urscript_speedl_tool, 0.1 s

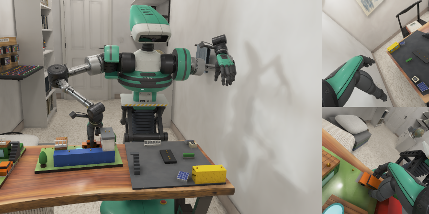R -322 539 1298, -1 100 -1, -29 1 96, 40, tips 15 19 125, 24 74 125, 6 74 126, -10 43 56, -22 42 51. L 308 211 1375, -1 100 0, -18 0 98, 96, tips 15 12 123, 21 -106 124, 4 -106 125, -13 -107 122, -28 -104 102. Base. Camera 1336, 1 25 97, 100 -5 0

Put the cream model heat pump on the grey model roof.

speedl(in_tool([-0.019, -0.002, -0.142, 0.00, 0.00, 0.00]), a=5) # right
rq_move(139) # right
set_thumb([0.000, 0.000, 0.000]) # right
set_index([0.000, 0.000, 0.000]) # right
set_middle([0.000, 0.000, 0.000]) # right
set_ring([0.000, 0.010, 0.000]) # right
set_little([0.000, 0.000, 0.000]) # right
speedl(in_tool([0.000, 0.000, 0.000, 0.00, 0.00, 0.00]), a=5) # left
rq_move(0) # left
set_thumb([0.000, 0.000, 0.000]) # left
set_index([0.000, 0.000, 0.000]) # left
set_middle([0.000, 0.000, 0.000]) # left
set_ring([0.000, 0.000, 0.000]) # left
set_little([0.000, 0.000, 0.000]) # left
set_base([0.000, 0.000, 0.00])
